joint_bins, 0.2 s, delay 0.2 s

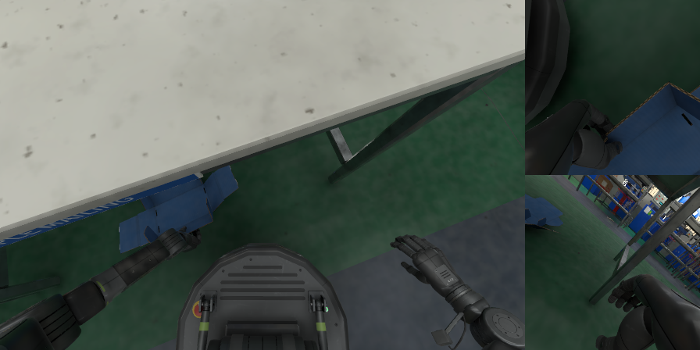R joints -23 13 37 100 102 -53 -97, 241 -399 321, 24 11 -97, 87 41 26, 52, tips 15 13 125, 21 80 126, 4 80 126, -12 80 122, -27 83 110. L joints 24 34 -55 69 16 -38 -111, 310 307 94, 61 24 -75, 70 27 66, 0, tips 16 -41 124, 21 -53 125, 6 -52 125, -12 -51 121, -27 -50 108. Torso joints 12. Base. Head 0 46. Camera 306 0 991, 25 0 -97, 0 -100 0

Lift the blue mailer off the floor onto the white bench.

128 128 128 128 128 128 128 138 128 128 128 128 128 128 128 128 128 128 128 128 128 128 128 123 141 130 155 128 114 134 0 128 128 128 128 128 128 128 128 128 128 128 128 128 128 128 128 128 128 128 128 128
